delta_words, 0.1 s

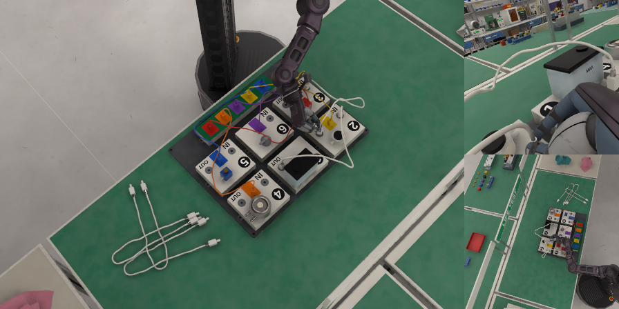R 204 1405 779, 78 58 -25, -31 0 -95, 0, tips 13 32 103, 14 46 105, 5 37 60, -8 34 54, -18 33 48. Base. Camera 1486, -5 90 44, 100 5 0

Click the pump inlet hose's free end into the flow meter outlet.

R right 1 down 6 away 1 tipaway 0t503522490i505475487m500500497r500500499l501500498
